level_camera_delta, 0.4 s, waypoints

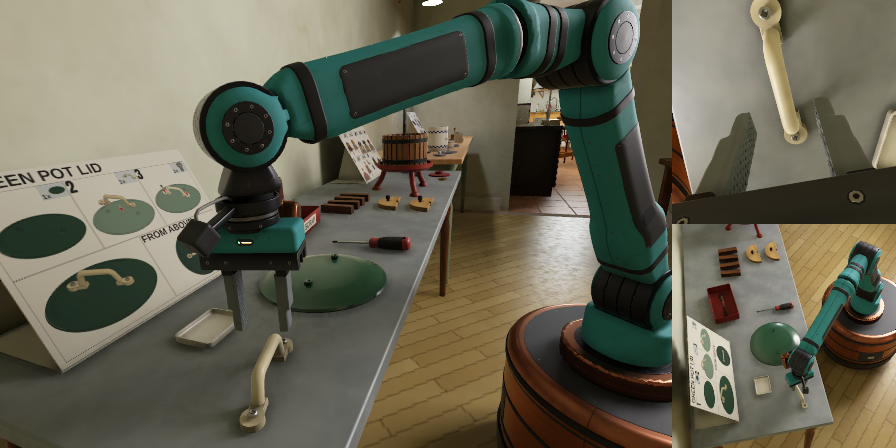R -100 229 385, 0 100 1, -99 0 11, 44. Camera 319, -1 28 96, 100 5 0

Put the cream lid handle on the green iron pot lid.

R500548499499500500500
